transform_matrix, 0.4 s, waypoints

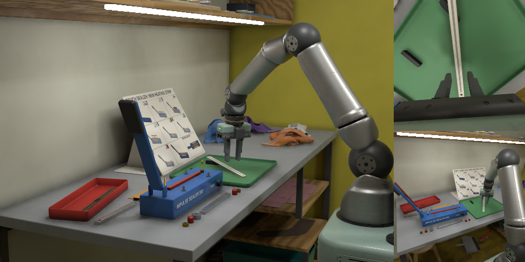R 520 -218 56, 6 -4 -100, -63 -78 0, 33. Camera -116 1472 452, 41 -90 -17, -91 -42 1
matrix: 0.776 -0.628 0.056 0.520 -0.627 -0.778 -0.043 -0.218 0.071 -0.002 -0.998 0.056; gripper: 0.033

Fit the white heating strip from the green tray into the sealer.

matrix: 0.779 -0.623 0.070 0.521 -0.621 -0.782 -0.049 -0.218 0.085 -0.005 -0.996 0.021
